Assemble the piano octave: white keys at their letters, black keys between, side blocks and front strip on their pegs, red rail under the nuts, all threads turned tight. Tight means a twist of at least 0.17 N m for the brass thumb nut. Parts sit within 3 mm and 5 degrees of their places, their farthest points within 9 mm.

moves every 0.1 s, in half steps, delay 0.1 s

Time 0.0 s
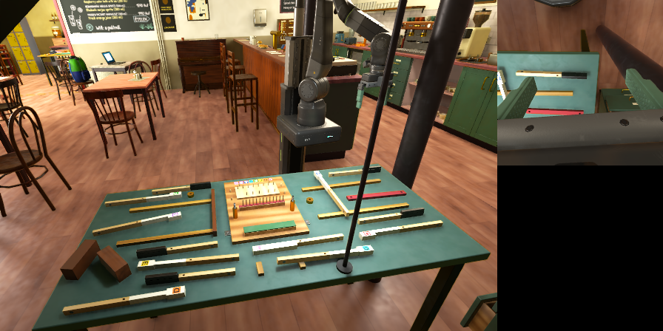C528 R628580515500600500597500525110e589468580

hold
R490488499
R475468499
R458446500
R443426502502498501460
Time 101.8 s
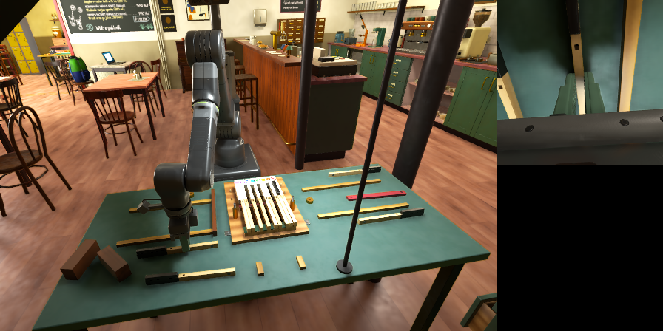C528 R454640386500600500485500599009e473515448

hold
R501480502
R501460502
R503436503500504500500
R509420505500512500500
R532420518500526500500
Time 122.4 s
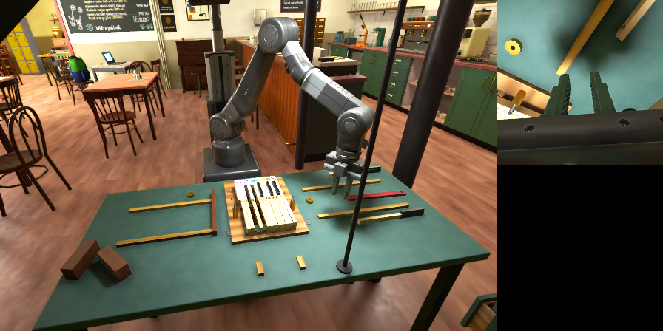C528 R573620416496600496570500429024e526509479

R599498496502552494500
R599500496501550496500
R597504497501546496500
R588512497501538496500
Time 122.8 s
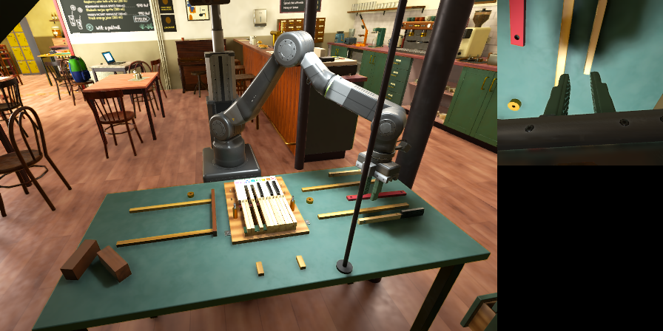C528 R595620414498600499538500407024e538519476

R575518495501528496500
R553526497499518496500
R532532499499510498500
R515528500501506498500
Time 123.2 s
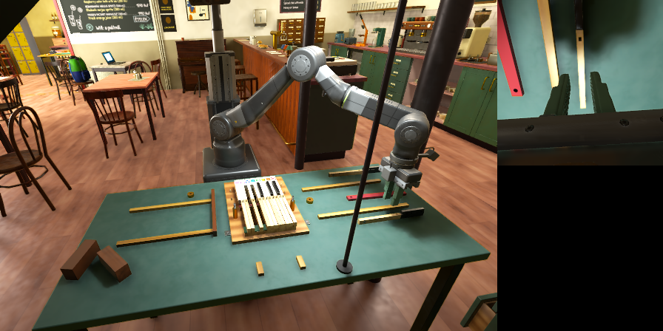C528 R610625413499600500520500402024e548530473

R504520501501506498500
R498510501
hold
hold
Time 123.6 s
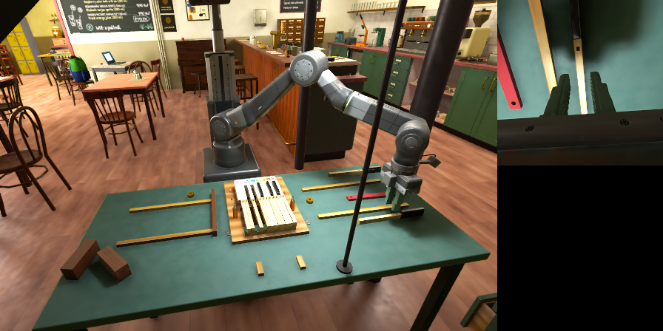C528 R611630413500600500516500401024e550533472

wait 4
R498496501
hold
hold
hold
R489518501
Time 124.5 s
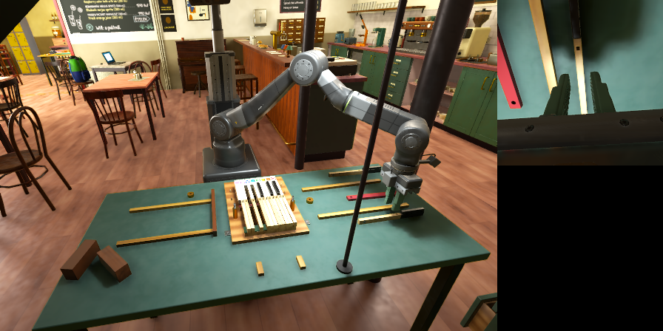C528 R611629413500600500516500401024e550533472

R481538501
R484542499
R490534499
R494524500
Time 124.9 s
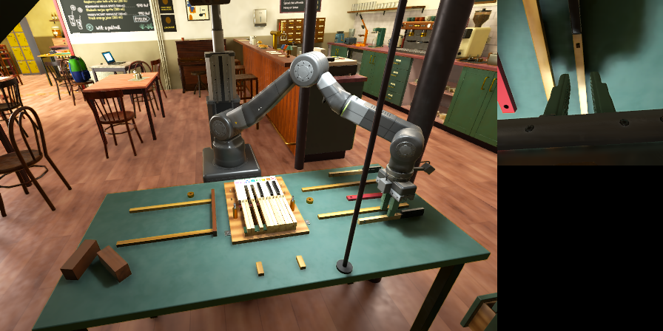C528 R609636413500600500516500401024e551534471

R496514501
R498506501
hold
hold
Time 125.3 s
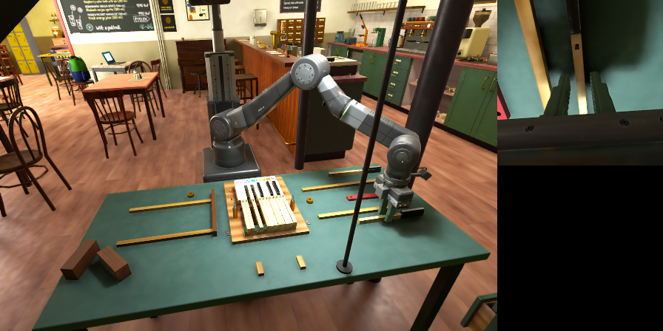C528 R608640413500600500516500401024e551536470

R499496502500500500476
hold
hold
hold
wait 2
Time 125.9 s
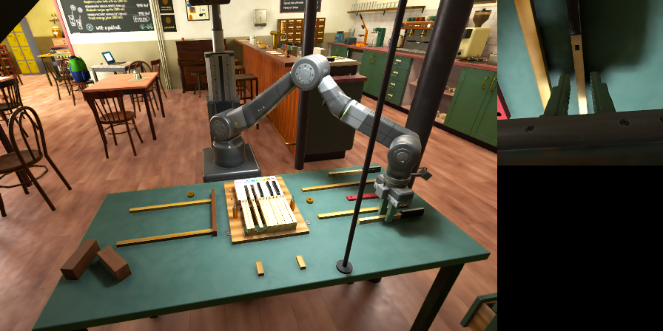C528 R608640413500600500516500401024e551536470

hold
hold
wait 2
R498478501
R498456501
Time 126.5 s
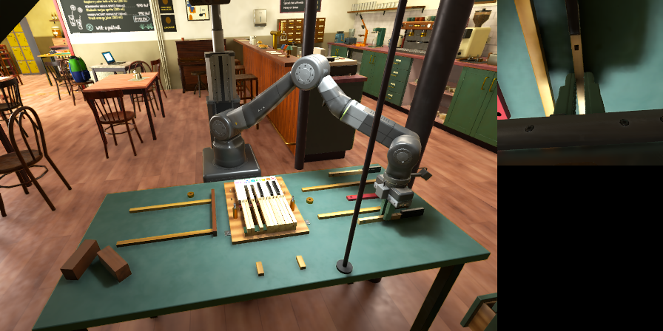C528 R608640413500600500516500401009e551536470

R493430502498496499500
R483412501500488500500
R449416504500476500500
R411436505499464502500
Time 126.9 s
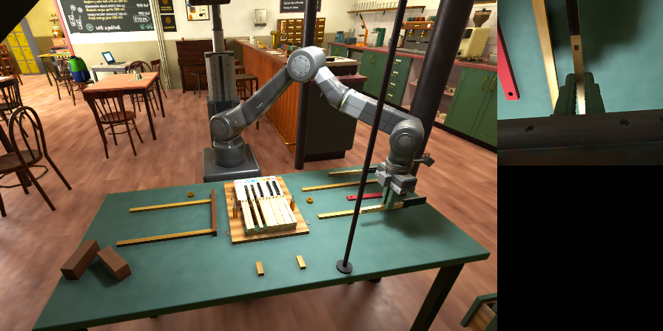C528 R607629413500600500519500402009e547529473

R391460507499454502500
R388482506499448502500
R389496507499446504500
R389498507499446504500
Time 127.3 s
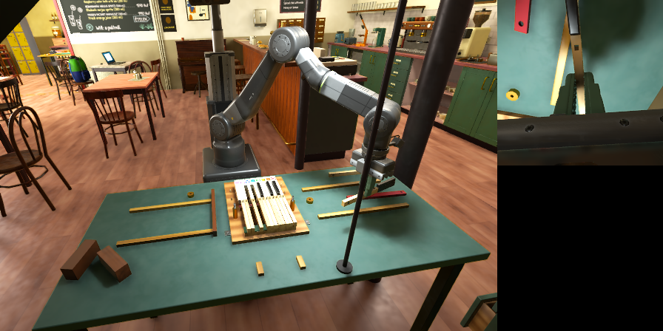C528 R585617414500600499551500414009e533514477

R388498506499446502500
R388498506499446502500
R389498507499446502500
R390498505498446501500
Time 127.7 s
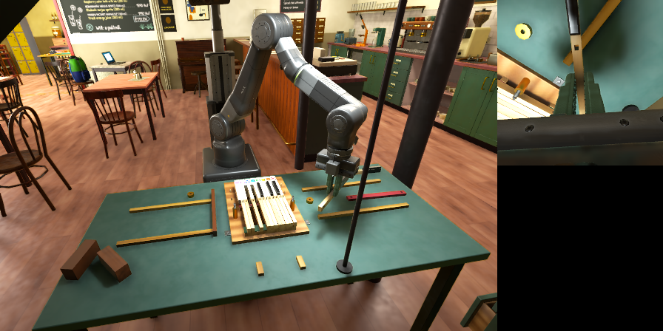C528 R561617416499600498582500442009e519505480

R390498505498444501500
R389498507498444501500
R389498507499448502500
R389500507499452502500
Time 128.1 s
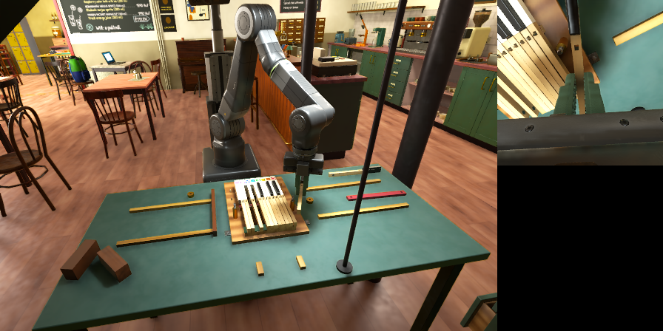C528 R537617417500600496598500481009e507499483

R398504505498460501500
R411510505498470501500
R430516504499482502500
R449522504499490502500
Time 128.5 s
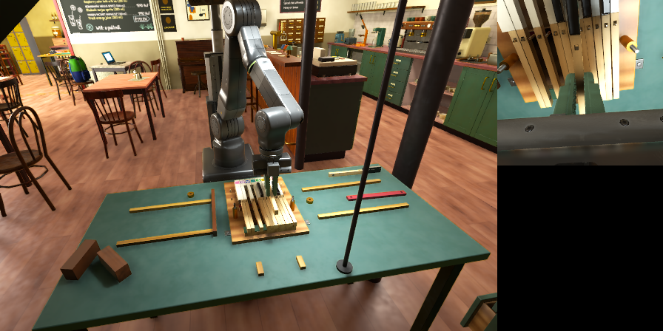C528 R515619418501600495599500511009e497496485

R470522504
R485520502500498500500
hold
hold
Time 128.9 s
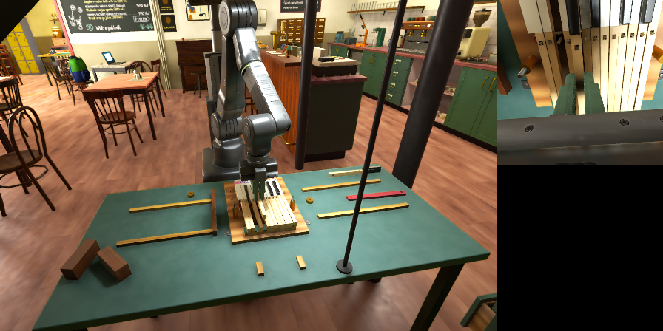C528 R507623418500600495599501516009e495496483

hold
R499500502
hold
R499506502
R502510501
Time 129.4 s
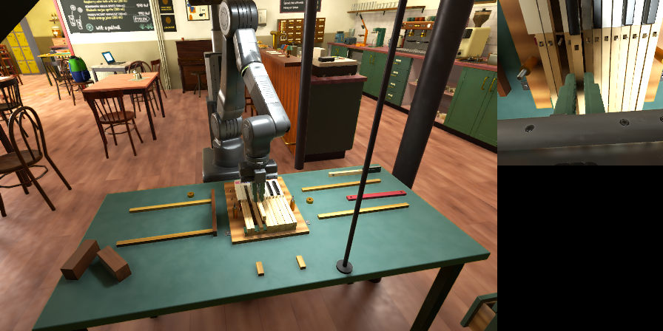C528 R507624418500600495599501516009e495497482

R502514501
R499514502
R498514501
R499514502
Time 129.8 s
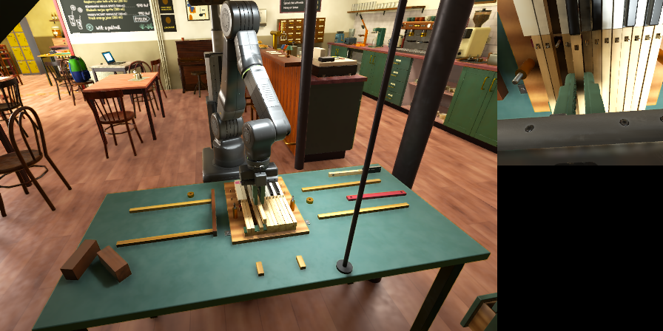C528 R507627418500600495599501516009e497498480

R499514502496500499500
R499512502494500498500
hold
hold
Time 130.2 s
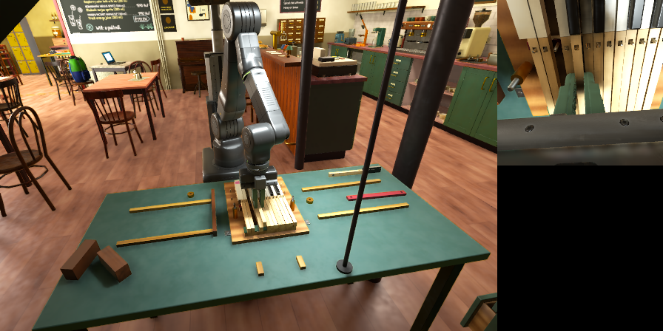C528 R507630418501600493599500516009e497498479

hold
hold
hold
R499500502
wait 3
R499500504500500500510
R499500504500500500504
hold
hold
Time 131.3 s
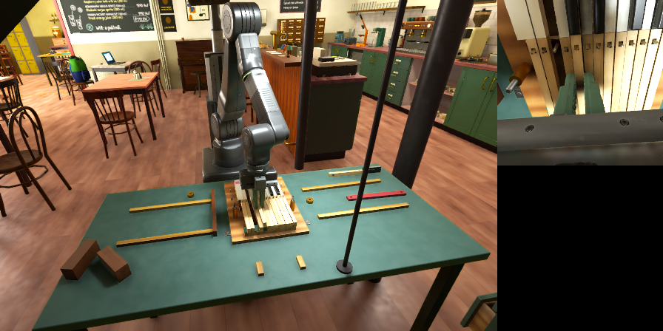C528 R507631418501600492599500516009e498499478

R499498502
hold
hold
hold
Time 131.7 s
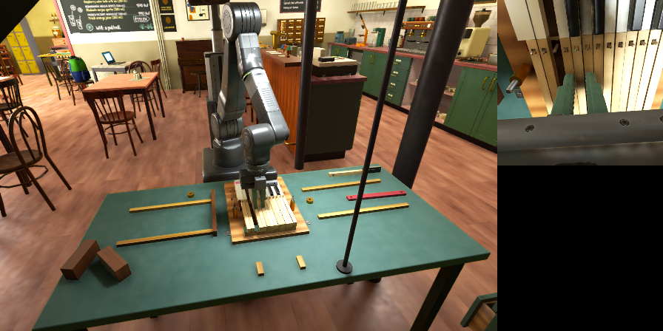C528 R507631418501600492599500516013e498499478

R499480502
R507462506500502500500
R531454522500508500500
R559456540500516500511
R581470557500528500500
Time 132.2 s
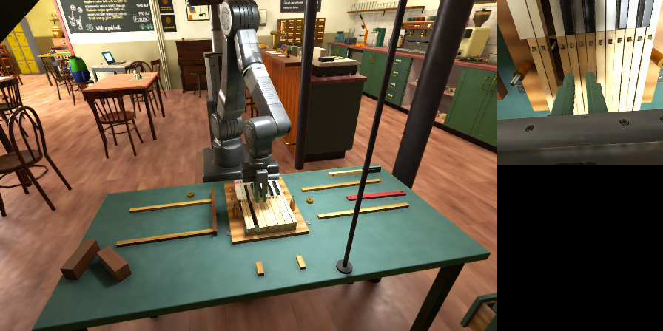C528 R510624420501600492599500513013e496496484

R597486566502538501500
R602496570502546499500
R604500572502552499500
R604500572505554497500
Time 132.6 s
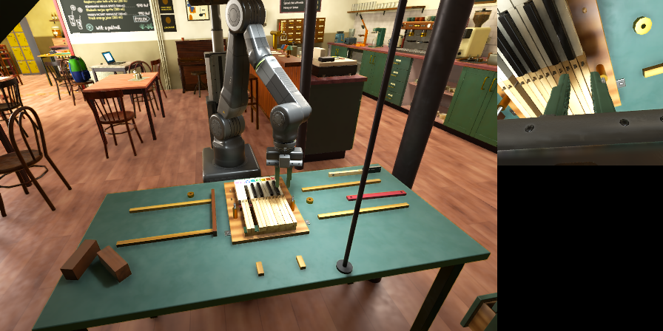C528 R528620432498600493600501491024e502494494

R604502571505556497500
R604500571503556497500
R604500571503556497500
R604500571503556497500
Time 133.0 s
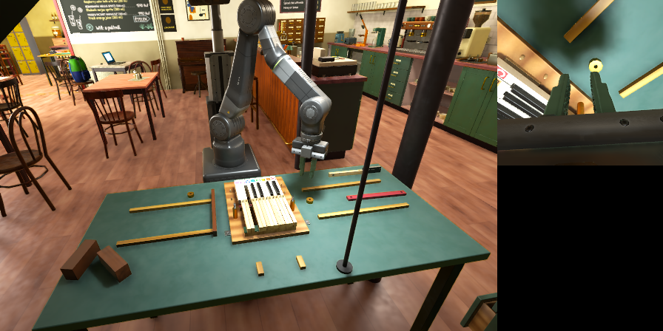C528 R551620447497600496587501451024e511496499

R604500571503556497500
R604502571501556496500
R604502571501554496500
R603502568503552497500
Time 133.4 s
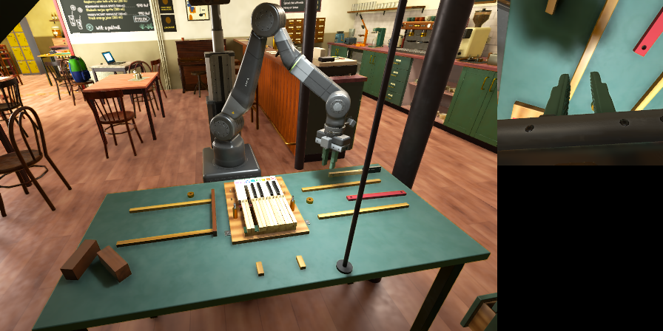C528 R577620464497600498555500417024e522499504

R600504565502548494500
R589510560501538496500
R574516551501528496500
R556528535501518498500
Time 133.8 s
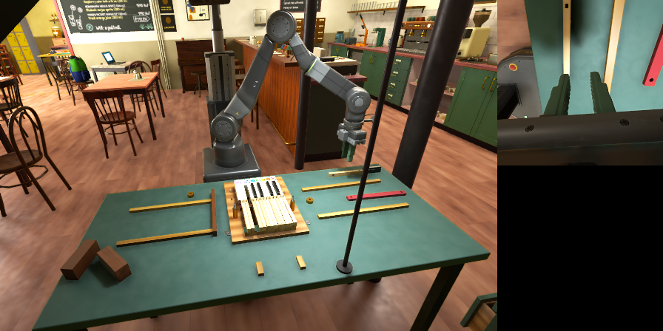C528 R599621479499600499524500403024e533505509

R535536523501510498500
R517532511501506498500
R503524503501504498500
R498512499
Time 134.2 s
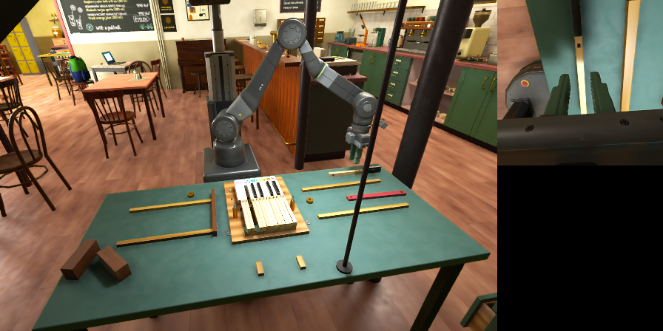C528 R608628485500600500514500401024e541510511

hold
hold
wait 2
R499500498
hold
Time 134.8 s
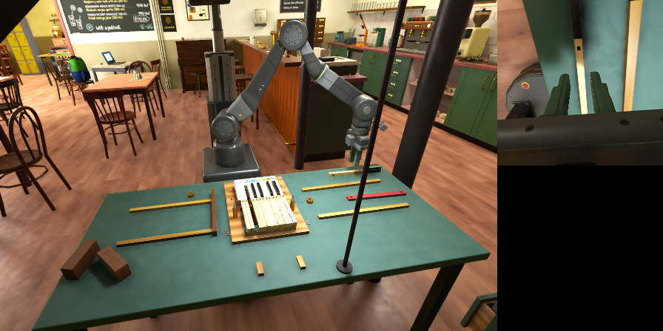C528 R608630485500600500513500401024e542510511

hold
R498498499
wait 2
R490518499
R482536499
R484540499
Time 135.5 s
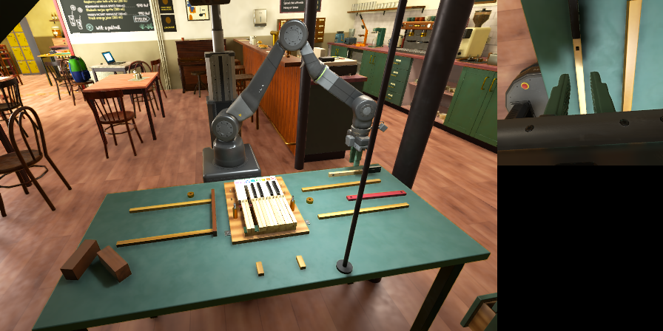C528 R607631484500600500513500401024e543511510

R490534499
R494524500
R498514499
hold
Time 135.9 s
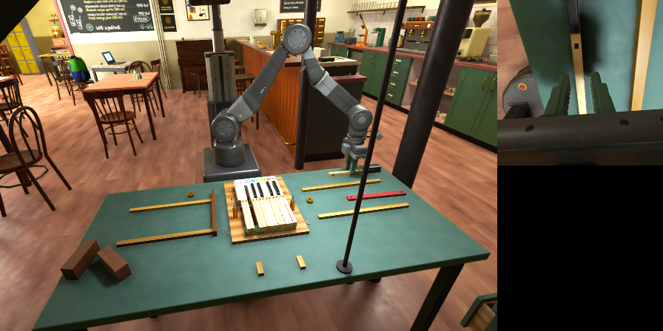C528 R605639484500600500513500401024e546513510

R498500499
R498500501500502500476
hold
hold
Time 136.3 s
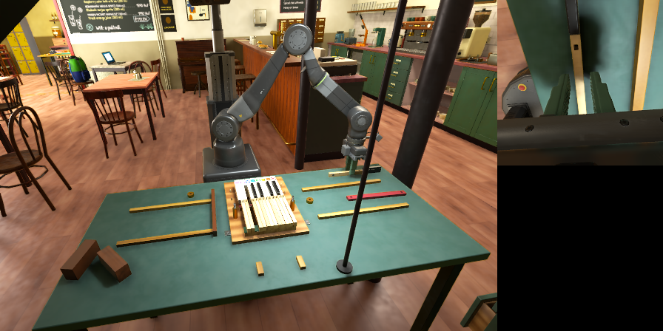C528 R605640484500600500512500401024e546514509

R498498499
hold
hold
hold
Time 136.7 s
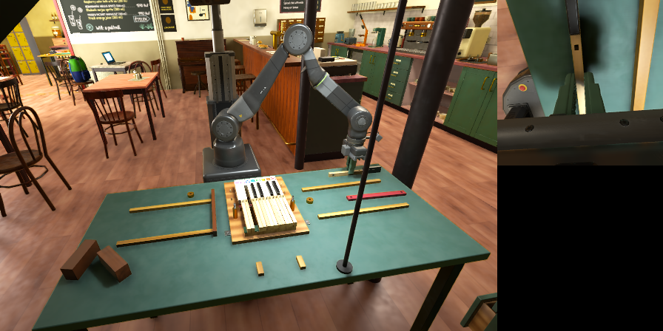C528 R605640484500600500512500401009e546514509

hold
R498480499
R498456499500498500500
R494428498500496500500
R486414492500492500500
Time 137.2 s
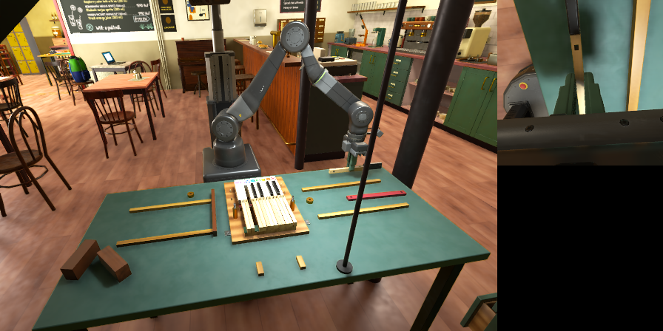C528 R604634484500600500513500401009e544512510

R456418472500482500500
R426436453499472502500
R406462439499462502500
R398484434499454502500
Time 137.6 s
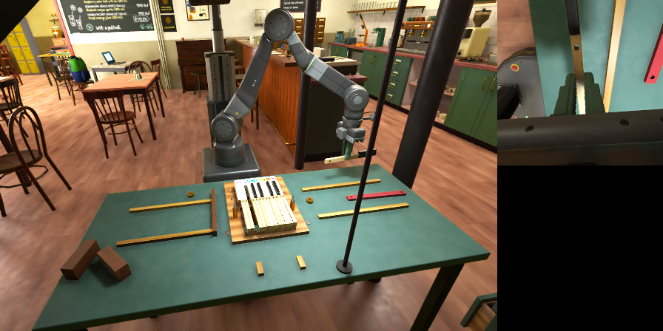C528 R593618476500600500529500404009e530503509

R395496431499450502500
R395500431499448504500
R395500433497448503500
R395500433498448501500
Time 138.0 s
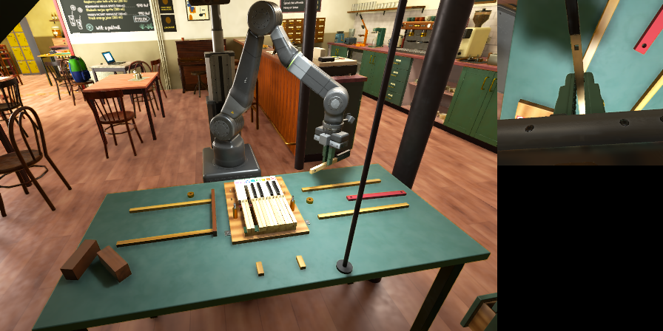C528 R570617462499600499563500422009e517497504

R395500433498448501500
R395500431498448501500
R395498431498446501500
R395498431497446503500
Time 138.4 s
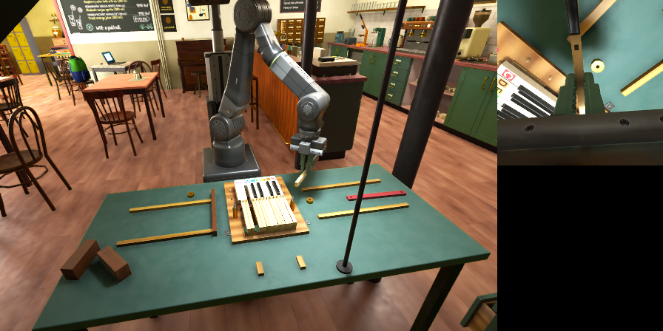C528 R550617449499600498586499449009e506494500

R395500431497448503500
R397500432498448501500
R399500432498452501500
R402502436498458501500
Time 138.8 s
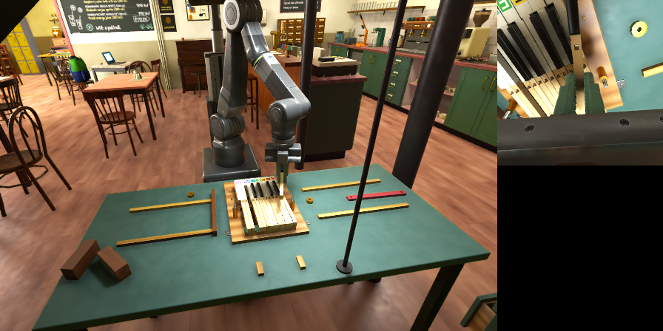C528 R525617432500600496600499491009e498493495

R411506442498468501500
R423512450498478501500
R441518460498486501500
R457524470500492500500
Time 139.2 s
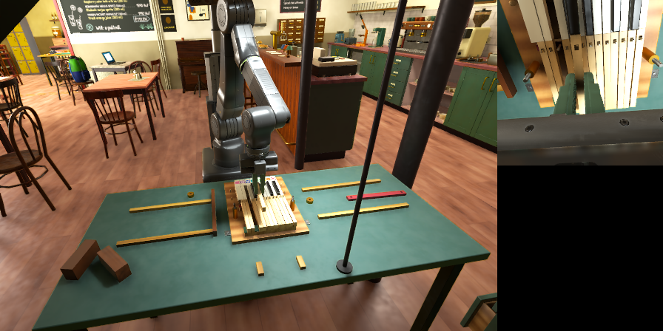C528 R508618422501600495599499512009e493494488

R474524482
R488520492
R496510499
hold
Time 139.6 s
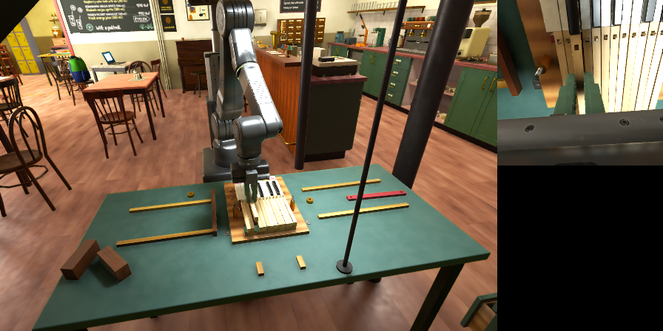C528 R501624417501600495599499515009e493496482

hold
hold
hold
R501498502
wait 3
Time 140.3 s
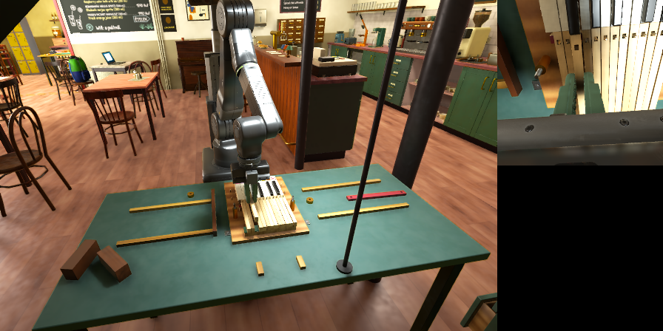C528 R502624417501600495599500515009e493496482

R499506502
R501512502
R501514502
R499514502
R499514502
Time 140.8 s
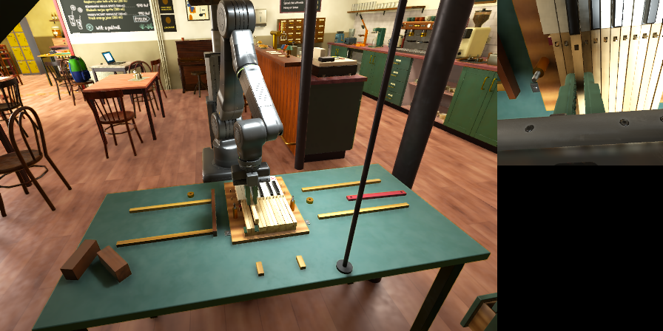C528 R502626418501600495599500515009e494497480

R499514502
R499514502496500501500
R499512502494500500500
hold
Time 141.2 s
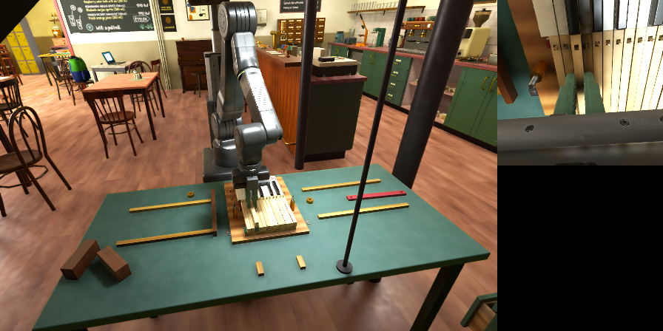C528 R502630417501600494599500515009e495498478

hold
R499500504
hold
R499500504500500500510
R499500504500500500504
hold
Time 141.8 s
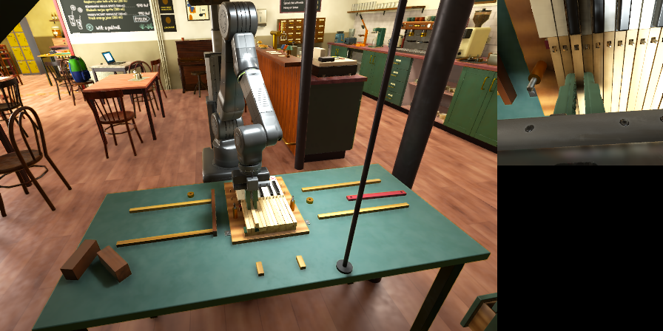C528 R502630417501600492599500515009e495498478

hold
hold
hold
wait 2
R498482499
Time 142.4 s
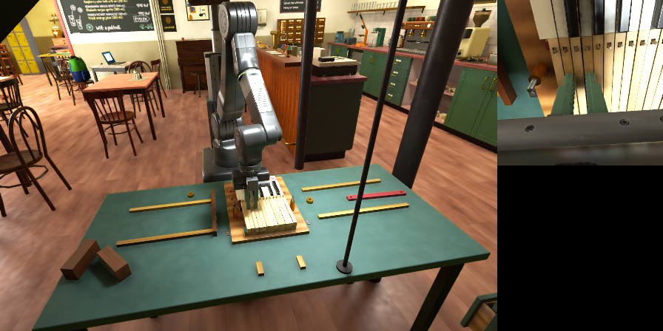C528 R502631418501600492599500515013e495498478

R492464498
R468454488500496500500
R441456474500492500535
R414470460502486501500
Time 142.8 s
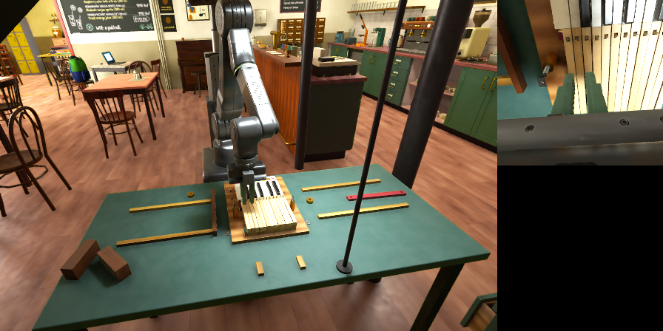C528 R497623416501600492598500518013e492496482

R397484453504478501500
R390494451504474501500
R390498451502472501500
R390500451501472502500
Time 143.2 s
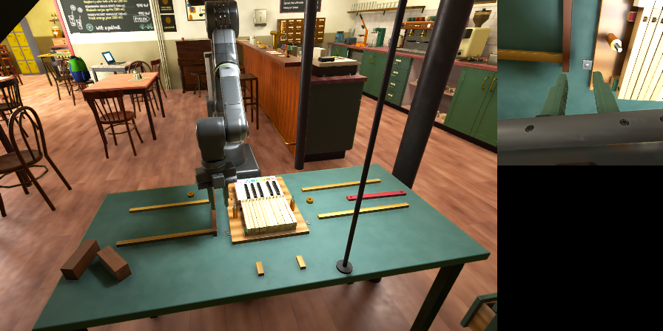C528 R475620405503600495594499534040e483497477

R389500452501472502500
R390500451503470503500
R390498451503470503500
R390498451501472504500
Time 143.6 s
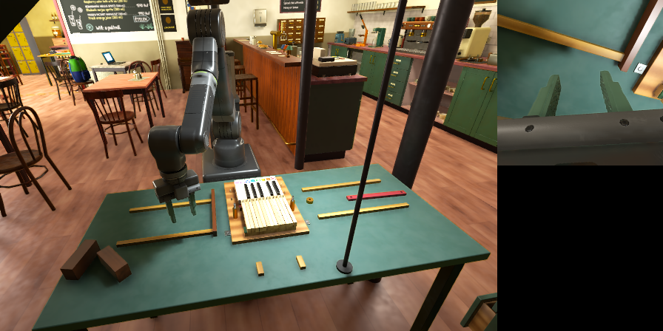C528 R450620394503600498584499554048e473503466

R389498452501472504500
R393500454501472502500
R397500453501474502500
R408500458501480502500
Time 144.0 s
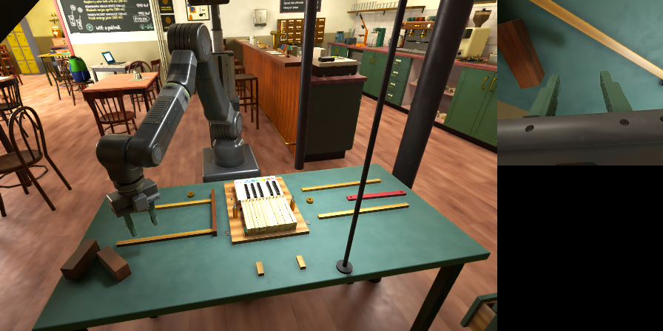C528 R426620383502600499571499570048e461511455

R421502464499484502500
R435506472499490502500
R450508479499494502500
R469510486
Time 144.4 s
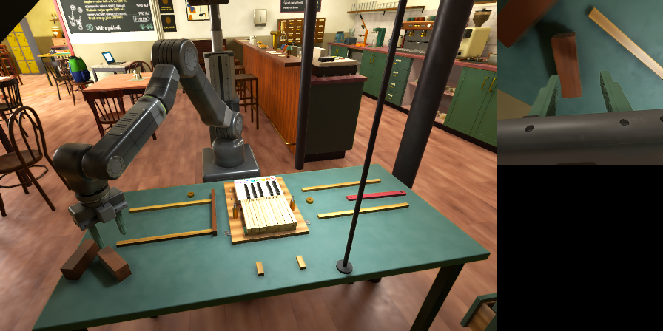C528 R410621377501600500564499577048e452520448

R483510493
R494506498
hold
hold
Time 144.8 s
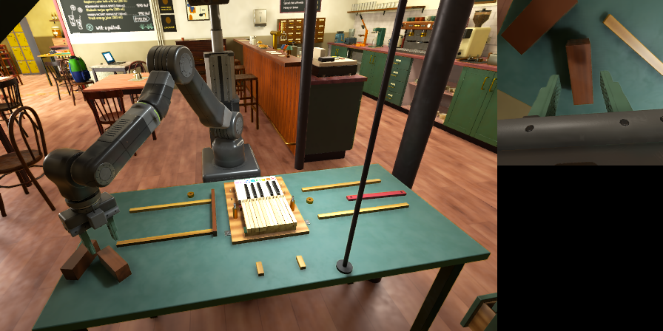C528 R405623374500600500563500578048e449524445

R502498501
R504502499
R512518495
R518534489
R518540489
